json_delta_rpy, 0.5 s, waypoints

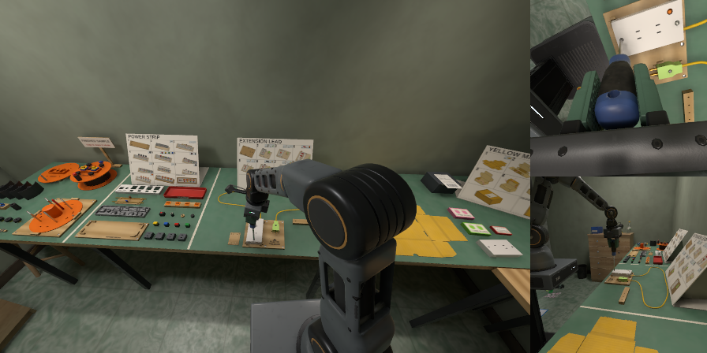R 428 186 201, 3 17 -98, 97 -23 -1, 31. Base. Camera 24 161 745, 75 -4 -65, -6 -100 0

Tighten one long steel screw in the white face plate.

{"arm": {"position": {"x": 0.0, "y": 0.1, "z": -2.7}, "rotation": {"roll": 0.0, "pitch": -0.1, "yaw": -11.8}, "grip": 0.23}}
